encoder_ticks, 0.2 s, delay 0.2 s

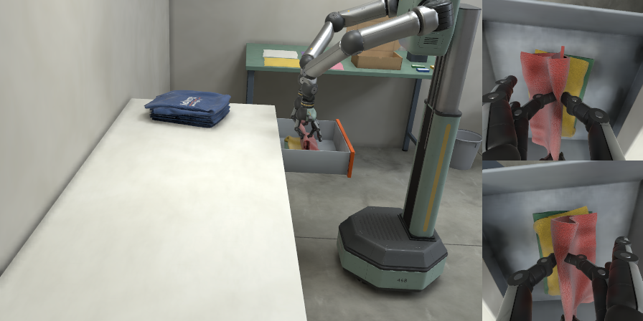R joints 73 8 -122 64 -52 -1 -31, 539 -78 776, 0 0 -100, -100 -2 0, 5, tips 0 -14 144, 23 86 142, 0 9 144, -23 78 145. L joints 73 11 -120 66 -53 -4 -30, 541 94 778, 2 1 -100, 100 3 2, 4, tips 0 5 144, 23 -77 145, 0 -17 144, -23 -78 145. Torso joints 860. Base. Camera 799 2296 1625, 1 -91 -41, -100 -4 5
2883,2139,662,2772,1453,2034,1697,5,0,-14,144,23,86,142,0,9,144,-23,78,145,2881,2172,683,2797,1446,2005,1710,4,0,5,144,23,-77,145,0,-17,144,-23,-78,145,860,0,0,2048

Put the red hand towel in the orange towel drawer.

2846,2095,645,2650,1483,2066,1654,0,0,10,131,23,89,140,0,-23,124,-23,78,145,2847,2124,665,2675,1473,2036,1664,0,0,-20,128,23,-78,145,0,19,125,-23,-77,145,860,0,0,2048
